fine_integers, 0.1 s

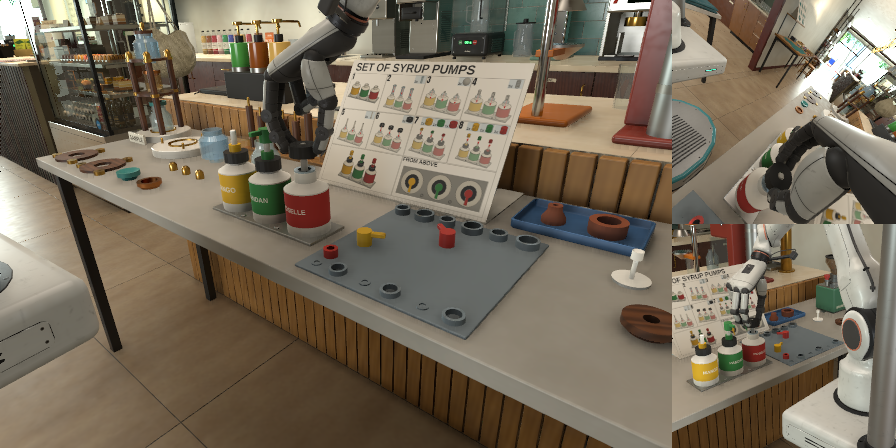R 572 -95 161, 0 0 -100, -10 99 0, 40, tips 22 35 176, 33 97 177, 9 96 178, -15 61 79, -31 59 72. Base. Camera 19 -576 338, 73 55 -41, 59 -81 -4
57226,-9535,16109,1591,-31356,46,4021,2161,3487,17620,3334,9692,17750,915,9585,17757,-1452,6123,7932,-3109,5943,7224,0,0,0

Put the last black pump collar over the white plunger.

57225,-9565,15514,1595,-31368,57,2532,2238,4939,17317,3240,9048,17596,899,8830,17499,-1487,6174,7888,-3044,5933,7228,5,-3,-3
